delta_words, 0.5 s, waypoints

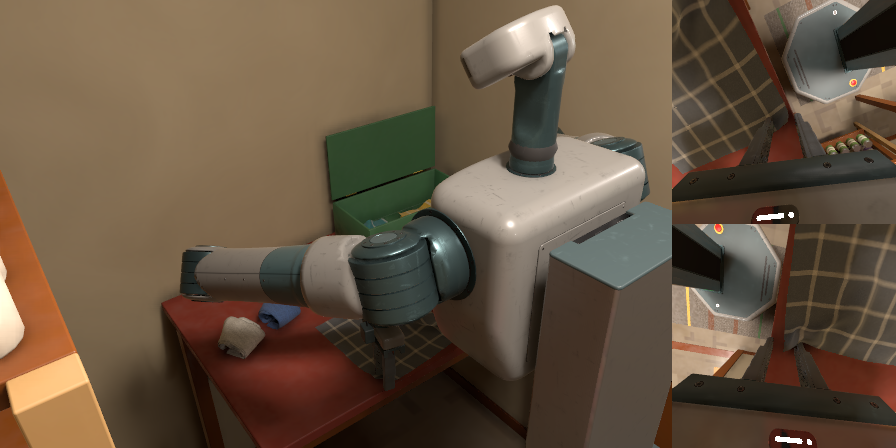R 238 962 1108, 0 100 0, -59 0 81, 40. L 39 964 968, 0 100 0, 31 0 -95, 40. Base. Camera 980, -4 50 86, 100 7 0

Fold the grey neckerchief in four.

R left 5 up 64 away 7 tipnear 6 tipright 4 L left 5 up 64 away 8 tipnear 7 ccw 8 tipright 4 B500500500
